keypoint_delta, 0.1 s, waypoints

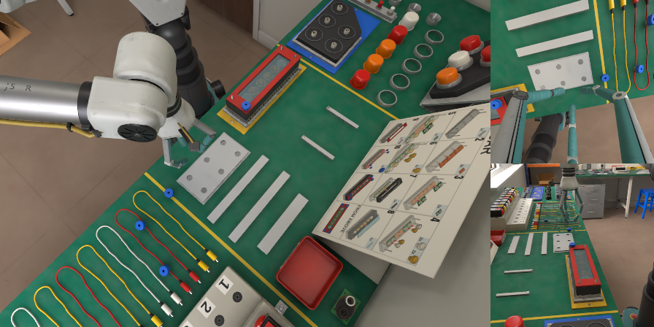R -141 589 258, 0 100 1, -99 0 -13, 36, tips 0 -24 199, 21 12 200, -21 12 200. Base. Camera 1483, -1 93 36, 100 1 0

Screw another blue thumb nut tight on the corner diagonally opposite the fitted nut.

R454514451472500534527500461t500500500i500500500m500500500 B500500500
